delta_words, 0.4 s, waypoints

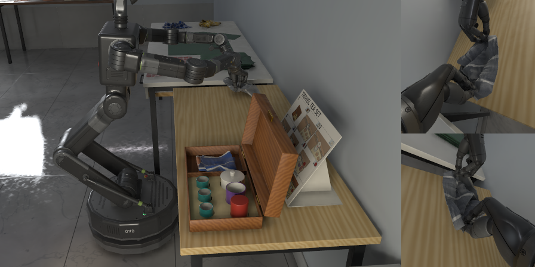R 188 803 2132, 1 100 0, 48 0 87, 0, tips 13 38 125, 24 47 125, 7 50 126, -10 43 56, -22 41 51. L 176 800 2308, 0 100 0, -72 0 70, 0, tips 14 -39 125, 24 -48 125, 6 -49 125, -10 -43 56, -22 -42 51. Base. Camera 870, 0 45 89, 100 1 0

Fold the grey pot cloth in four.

R left 16 up 49 near 20 cw 4t507543475i493481489m497478487r500500500l501499501 L left 15 up 48 near 19 ccw 2t507458476i492520490m499518488r500500500l501501501 B500500500
